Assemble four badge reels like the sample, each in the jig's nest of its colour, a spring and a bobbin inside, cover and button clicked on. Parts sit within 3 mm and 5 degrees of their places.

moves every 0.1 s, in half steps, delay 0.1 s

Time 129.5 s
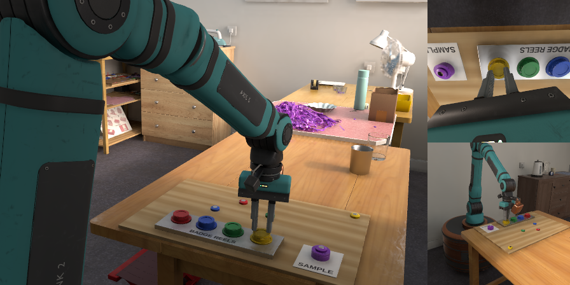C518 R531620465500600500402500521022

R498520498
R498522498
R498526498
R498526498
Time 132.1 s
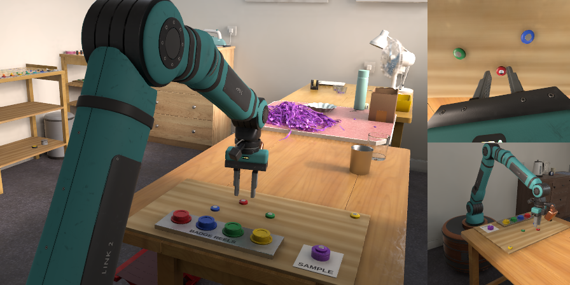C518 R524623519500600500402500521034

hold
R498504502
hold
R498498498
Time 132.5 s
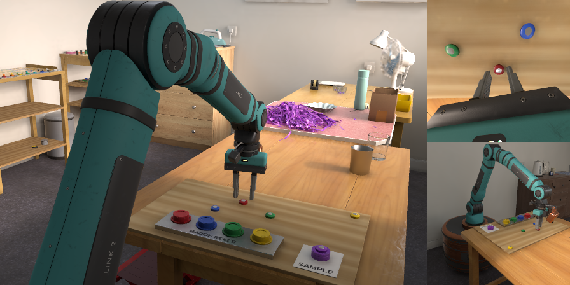C518 R524625520500600500402500521034

hold
R498498498
R498506498
R498516498
R498518498
R500514498
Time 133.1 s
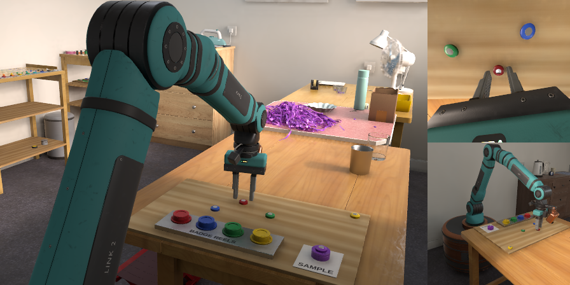C518 R524626520500600500402500521034

R500506498
hold
hold
R498498500500500500486
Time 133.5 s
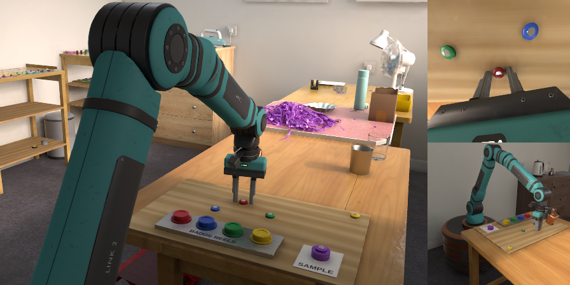C518 R524628520500600500402500521034

hold
hold
hold
R500498498502500500495
hold
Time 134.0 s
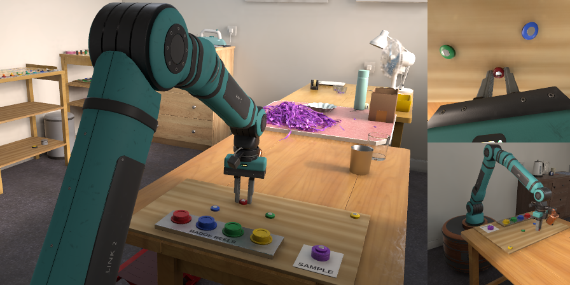C518 R524628520500600500402500521024

hold
hold
R498484498
R498468498
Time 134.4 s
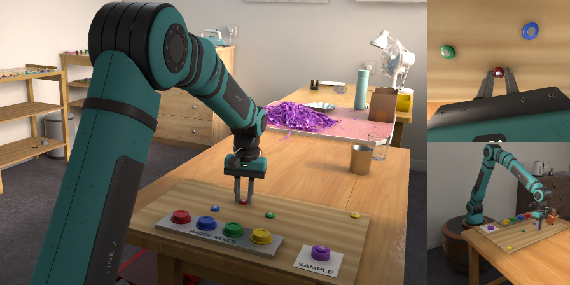C518 R524627520500600500402500521024

R495446497
R490434490
R465440471498500498500
R436452448
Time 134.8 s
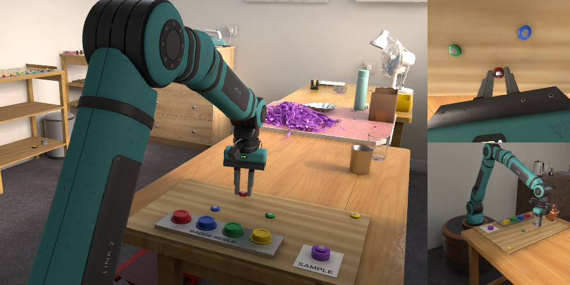C518 R523620519500600501402500521024

R413470427
R400484417500500500500
R395492414
R395496412
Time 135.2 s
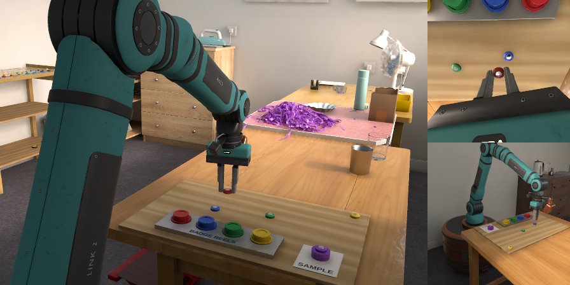C518 R506616505501600500402501521024

R393498413
R395498412
R405498420
R418498432
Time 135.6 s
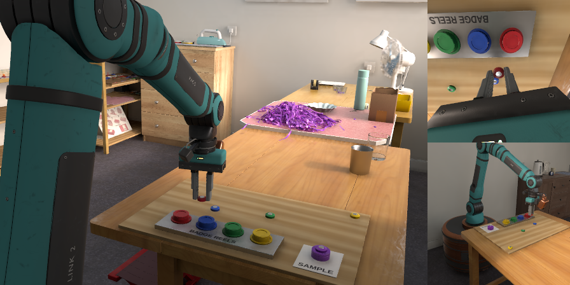C518 R490616492501600500402501521024

R438498448
R457498464
R475498479
R487498488
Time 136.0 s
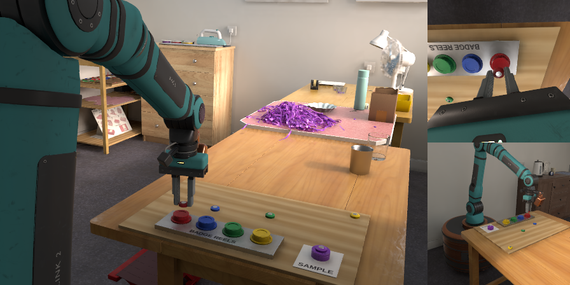C518 R484616487500600500402500521024

hold
hold
hold
hold
R500508498
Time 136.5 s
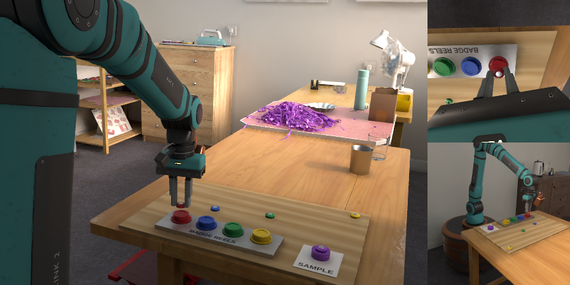C518 R483616486500600500402500521024

R500520498
R500526498
R500524500
R500516500
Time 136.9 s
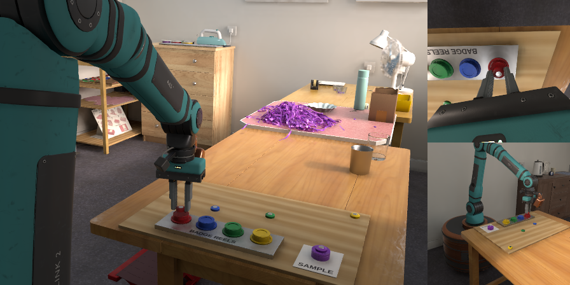C518 R483620486500600500402500521024

hold
hold
R500500498500500500510
hold
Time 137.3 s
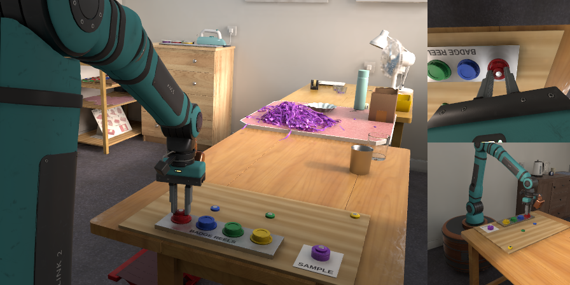C518 R483621486500600500402500521027

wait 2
R500496498
R500484498
R500474498
R500474500
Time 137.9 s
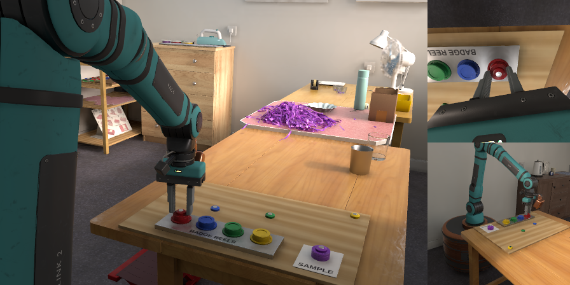C518 R483620486500600500402500521034

R500482500500500500466
R500494500
R500502498
R500508498
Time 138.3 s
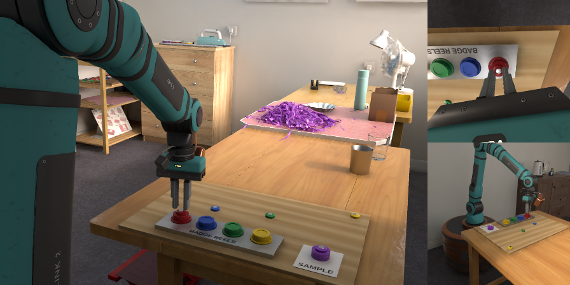C518 R483618486500600500402500521000

R500514498
R500518498
R500520498
R500522498
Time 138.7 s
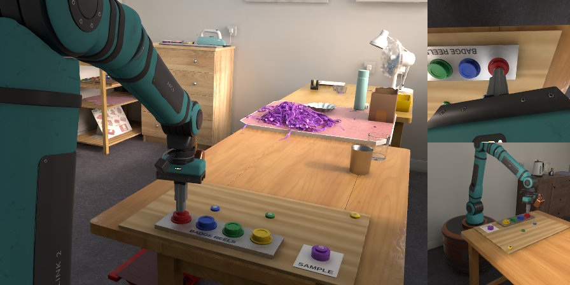C518 R483620486500600500402500521000

R498526498
R498526498
hold
hold
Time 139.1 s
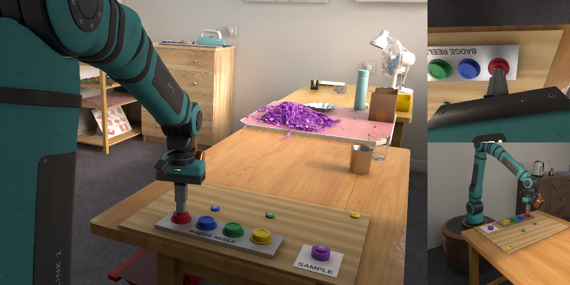C518 R483620486501600500402501521000

hold
R498510498
R498496498
R498482498
R500470500
R513462512
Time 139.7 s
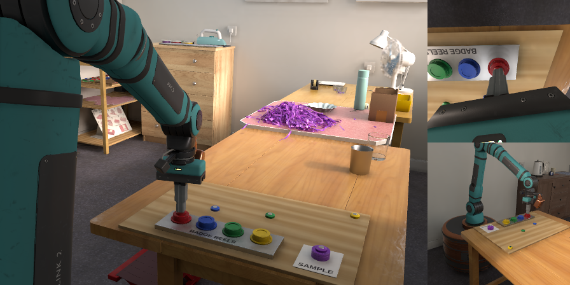C518 R483619487500600499402500521000

R528464527
R552476550
R568488569500500500534
R581504581
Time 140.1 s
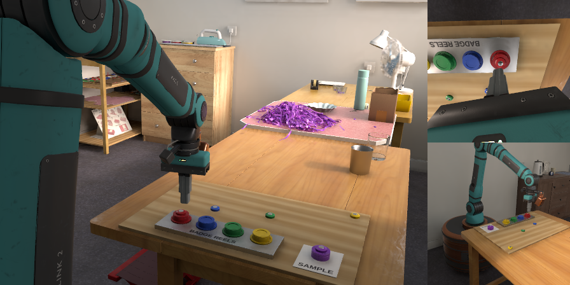C518 R488615492500600500402500521000

R583520582
R570538569
R554550552
R536548533
